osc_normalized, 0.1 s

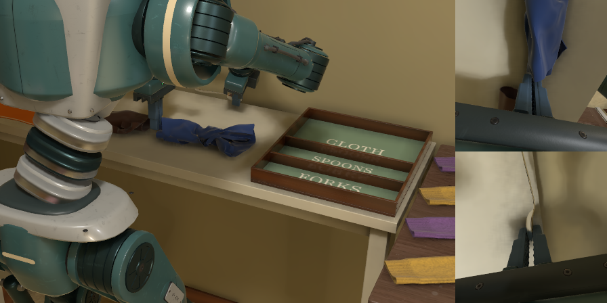R 619 -74 25, 42 23 -88, 90 0 43, 8. L 400 45 28, -1 0 -100, -100 6 1, 2. Base. Camera -886 -650 719, 82 33 -46, 38 -93 1

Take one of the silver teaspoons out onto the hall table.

[0.000, 0.000, 0.000, 0.000, 0.000, 0.000, 0.90, 0.000, 0.000, 0.000, 0.000, 0.000, 0.000, 1.00, 0.000, 0.000, 0.000]
